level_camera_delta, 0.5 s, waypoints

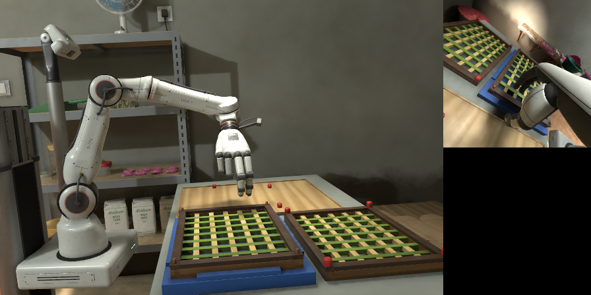R 52 292 1121, 1 100 -4, 9 -4 -100, 75, tips 22 19 177, 34 116 178, 9 115 178, -14 57 94, -30 56 84. Base. Camera 1171, -1 14 99, 100 6 0

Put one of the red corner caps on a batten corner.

R529500522501495500462t500517500i500477500m500477500r500500500l500500500 B500500500
